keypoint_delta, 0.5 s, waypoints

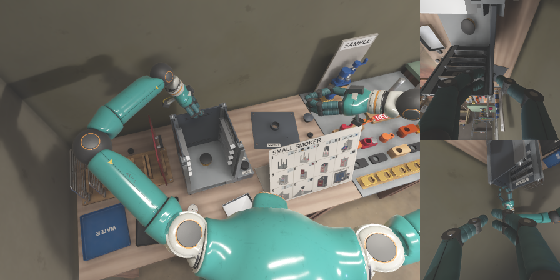R 302 557 469, -72 49 48, -55 1 -83, 6, tips 0 -12 145, 12 11 146, -12 11 147. L -41 770 593, 45 89 12, -25 0 97, 20, tips 0 19 145, 12 -18 147, -12 -18 147. Base. Camera 1109, 1 86 51, 100 -1 0

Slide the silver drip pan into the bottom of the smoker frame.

R500500500498500496503500504i500500500m500500500 L500436500498500505501500496t500500500i500500500m500500500
